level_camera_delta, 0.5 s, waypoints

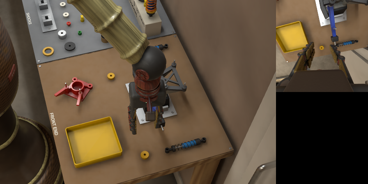R 46 1065 642, 0 100 0, 99 0 13, 55. Camera 1191, 2 82 58, 100 -2 0

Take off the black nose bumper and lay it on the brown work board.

R495460627500483501500
